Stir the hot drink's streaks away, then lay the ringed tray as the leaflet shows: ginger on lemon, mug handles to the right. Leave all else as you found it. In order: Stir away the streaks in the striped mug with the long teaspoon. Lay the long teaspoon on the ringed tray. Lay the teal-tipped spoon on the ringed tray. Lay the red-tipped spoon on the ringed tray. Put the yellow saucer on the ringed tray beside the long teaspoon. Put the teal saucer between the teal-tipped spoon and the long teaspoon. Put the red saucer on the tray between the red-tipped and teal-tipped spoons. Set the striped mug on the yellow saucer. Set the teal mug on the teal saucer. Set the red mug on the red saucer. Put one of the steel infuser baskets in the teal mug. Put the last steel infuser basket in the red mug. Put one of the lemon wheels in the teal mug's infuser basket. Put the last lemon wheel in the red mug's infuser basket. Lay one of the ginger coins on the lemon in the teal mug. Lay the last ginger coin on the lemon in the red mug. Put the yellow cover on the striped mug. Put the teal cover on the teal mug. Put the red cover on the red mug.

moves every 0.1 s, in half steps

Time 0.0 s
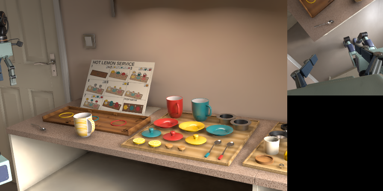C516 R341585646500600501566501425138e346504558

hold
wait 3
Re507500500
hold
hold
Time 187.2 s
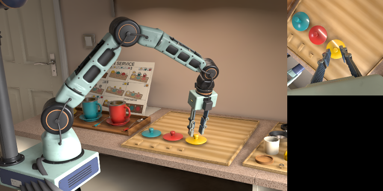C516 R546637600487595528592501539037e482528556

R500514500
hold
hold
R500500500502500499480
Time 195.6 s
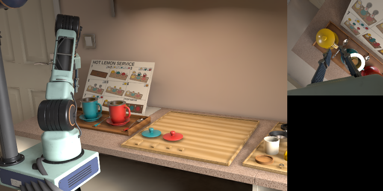C516 R403609701490596525592500539033e426524600

R588502433492500498500
R591502433492500498500
R589502434492500498503
R589502434493500495500
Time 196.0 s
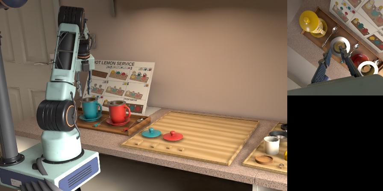C516 R422610687491597521592500539034e433516588

R590502432493500495500
R590502432491500496500
R589502434492500498500
R589504434492500498500
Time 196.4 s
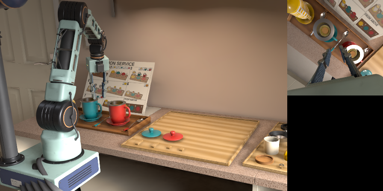C516 R441610672493599516592500539036e436512578

R590502432492500498500
R589502434491500496500
R589502434493500495500
R591502433494500497500
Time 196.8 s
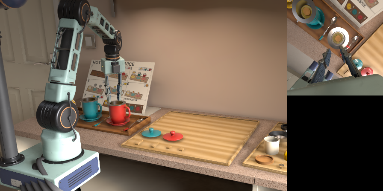C516 R461611657496599511592500539036e439510571

R588502433494500497500
R589504434491500496500
R587502435491500496500
R591504433494500497500
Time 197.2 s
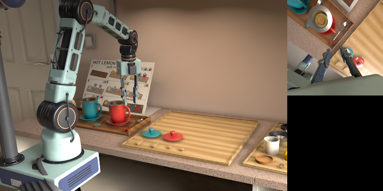C516 R480611642497600505592500539036e442509567

R591508433494500497500
R582524438494500497500
R571542447494500497500
R545552467
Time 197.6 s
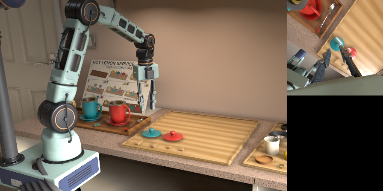C516 R498617628499600501592501539036e447511566

R521552485
R506536494
R502514499499500498500
R500502500
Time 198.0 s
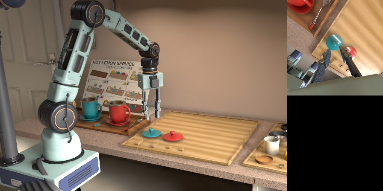C516 R501624626499600500592500539036e451512568

R498502501
hold
R500500500
hold
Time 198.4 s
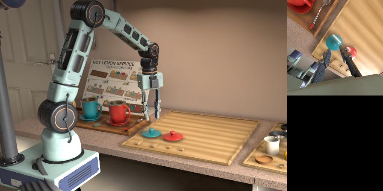C516 R501624626500600500592500539036e450512568

hold
R496516505
R492532509
R492548509
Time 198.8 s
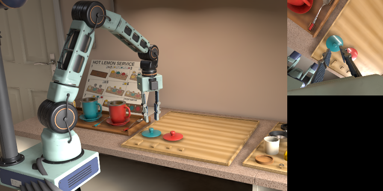C516 R500628627500600500592500539036e452513570

R495556507
R498548504
R498532501
R498516501
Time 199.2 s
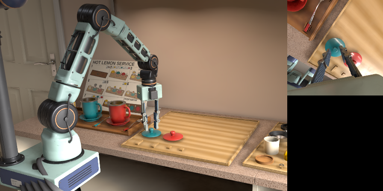C516 R500638628500600500592500539036e455516573

hold
hold
R502498499500500500482
hold
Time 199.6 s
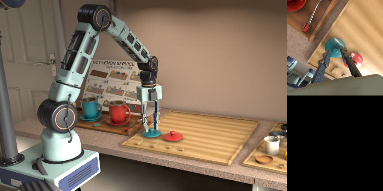C516 R500639628500600500592500539036e455516574

R500500500
hold
hold
hold
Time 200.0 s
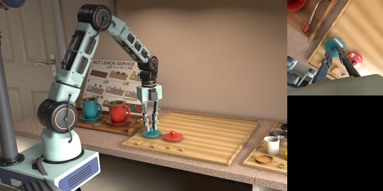C516 R500639628500600500592500539020e455516574

R500484500500500500497
R497462502
R489436509
R477418520
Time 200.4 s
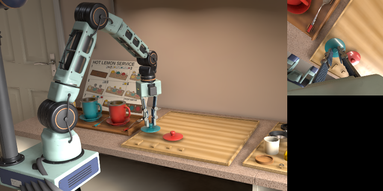C516 R499631629500600500592500539020e452514571

R458414536
R445424548
R434438557
R427450561500500500500
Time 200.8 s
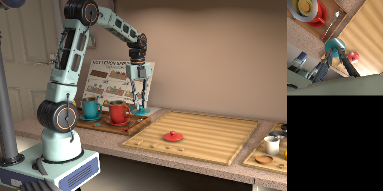C516 R487614639500600500592500539020e444511570

R423460566
R420464569
R417468569
R417470569
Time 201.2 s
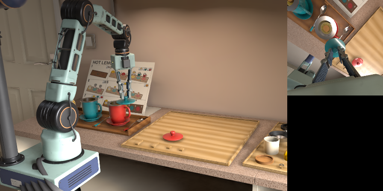C516 R470606653500600500592500539020e440511575

R417470569
R417470569500500500500
R419470568
R418470570
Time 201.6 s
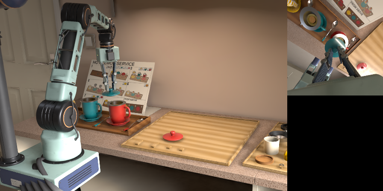C516 R452599669500600499592500539020e437515584

R417468571
R419470568
R419470568
R424472565
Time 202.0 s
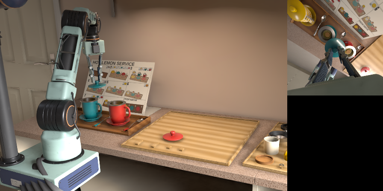C516 R434592684500600499592500539020e433522597

R435476556
R452482541
R474490522
R491496508
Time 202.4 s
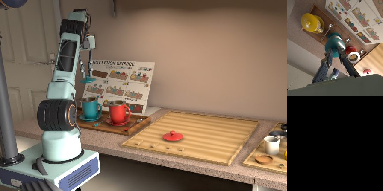C516 R424588693500600499592500539020e428530607

R499498503
hold
R498500501
hold
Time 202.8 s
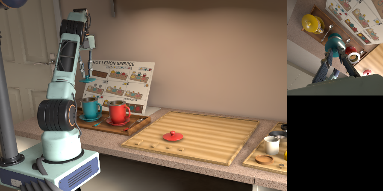C516 R423588693500600500592500539020e428530607

hold
hold
R501514497
R501532497
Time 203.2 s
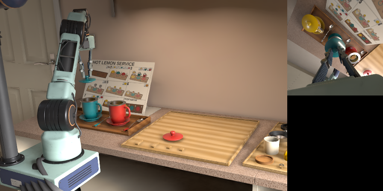C516 R423589693500600500592500539020e428530606

R501550495
R500562493
R500564493
R500562496
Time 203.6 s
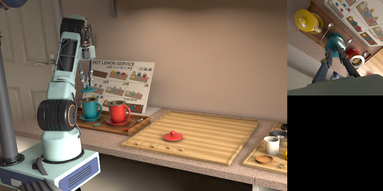C516 R423602692500600500592500539020e429529605

R501554497
R501542497
R501532497
R500522500
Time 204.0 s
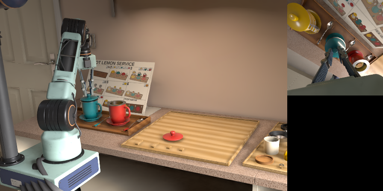C516 R423612692500600500592500539020e430529605

R500510500
R500504500
hold
hold
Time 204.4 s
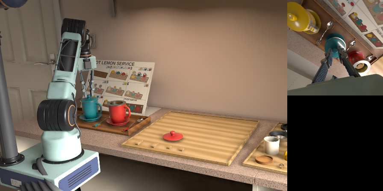C516 R423613692500600500592500539020e430529605

R500500500
hold
hold
hold
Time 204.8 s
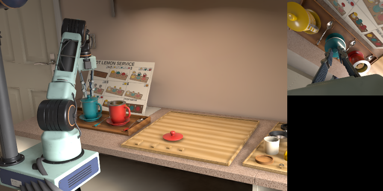C516 R423613692500600500592500539020e430529605

R500500500500500500513
hold
hold
hold
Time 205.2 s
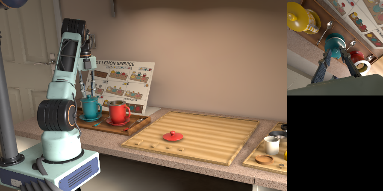C516 R423613692500600500592500539033e430529605

hold
hold
R502488499
R506478494
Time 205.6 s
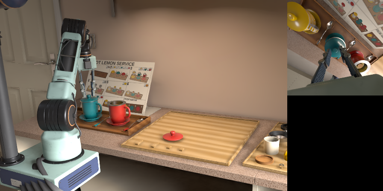C516 R424612692500600500592500539033e430529605

R527478479
R550488462
R570494450
R580500439
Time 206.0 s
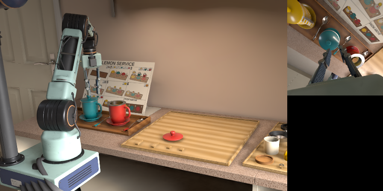C516 R433609684500600500592500539033e433523598

R587502435
R586502436
R583502436
R585504435
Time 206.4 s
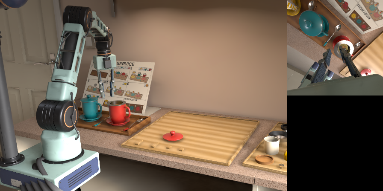C516 R450609672500600500592500539033e439516586

R587502435
R586502436
R587504435
R584504437500500500503
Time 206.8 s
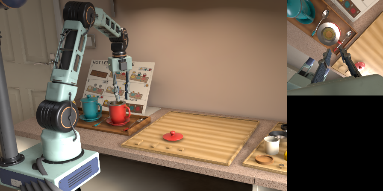C516 R471610655500600500592500539033e442513577

R584502437
R587502435
R587504435
R586504436
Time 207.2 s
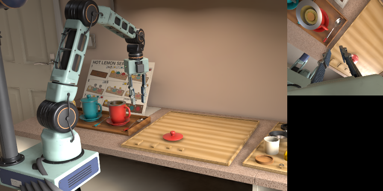C516 R489611641500600501592500539036e446511571

R585502435
R583502436
R586506436
R587512438
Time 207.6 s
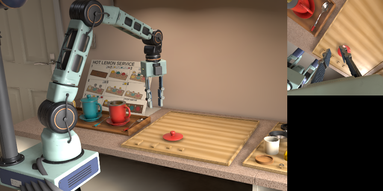C516 R508612626500600500592500539036e451512567

R576526444
R568544449
R544552468
R519550485
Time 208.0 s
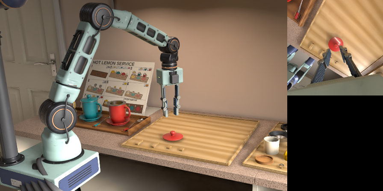C516 R522620616499600500592500539036e459515567

R504532495
R500514500
hold
R498500501
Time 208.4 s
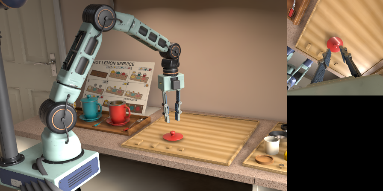C516 R523625615500600500592500539036e460516567

hold
hold
R501500502
hold
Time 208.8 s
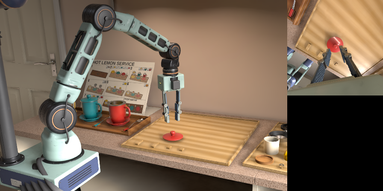C516 R523625615500600500592500539036e460516567

hold
hold
R499516498
R501534497
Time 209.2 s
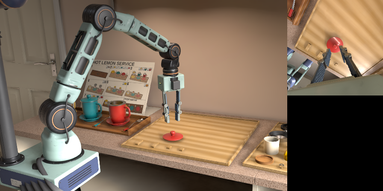C516 R523626615500600500592500539036e460516568

R501550497
R499556498
R497546499
R500530500
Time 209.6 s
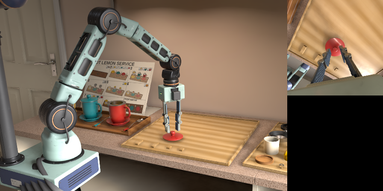C516 R523637615500600500592500539036e464519570

R500516500
hold
hold
R500498500500500500481
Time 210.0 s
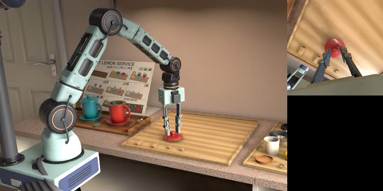C516 R523639615500600500592500539036e465520570

hold
hold
hold
hold
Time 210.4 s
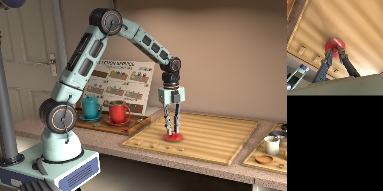C516 R523639615500600500592500539021e465520570

hold
hold
hold
R498484501
